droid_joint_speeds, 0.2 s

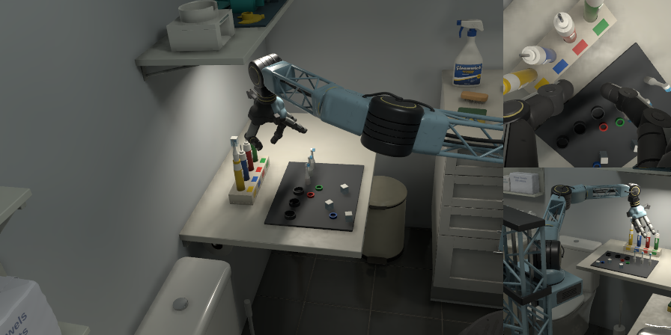R joints -48 72 -84 73 69 75 90, 911 129 1006, 22 -15 -96, -42 -91 4, 33, tips 0 -29 176, 30 125 157, 0 27 178, -30 125 157. Torso joints 470. Base. Camera 35 1268 1800, 55 -65 -52, -81 -58 -12

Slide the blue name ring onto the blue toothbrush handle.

[-0.28, -0.05, 0.01, 0.48, -0.04, -0.12, -0.13, 0.79, 0.000, 0.000, 0.000, 0.000, 0.000, 0.000, 0.000, 0.000, 0.000, 0.000, 0.000, 0.000, 0.000, 0.000, 0.000, 0.00]
